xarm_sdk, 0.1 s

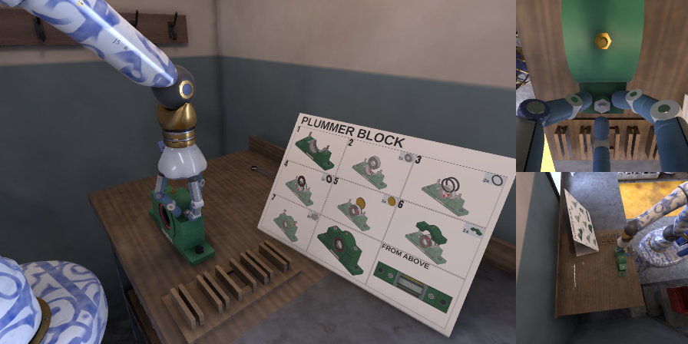R 401 -65 954, 0 0 -100, 67 -74 0, 26, tips 0 -21 146, 18 10 147, -18 10 146. Base. Camera 51 -475 1292, 75 50 -43, 56 -83 1
arm.set_servo_cartesian([401.1, -64.5, 953.7, -179.9, -0.1, 42.4])
arm.set_gripper_position(154)
arm.move_thumb(0.0, -21.0, 146.1)
arm.move_index(18.0, 10.4, 146.6)
arm.move_middle(-18.3, 10.1, 146.2)
base.move(0.0, 0.0, 0.0)

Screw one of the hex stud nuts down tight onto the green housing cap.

arm.set_servo_cartesian([401.3, -64.3, 954.4, -179.9, -0.1, 71.0])
arm.set_gripper_position(157)
arm.move_thumb(0.0, -21.1, 145.9)
arm.move_index(17.8, 10.8, 146.5)
arm.move_middle(-18.5, 9.9, 146.2)
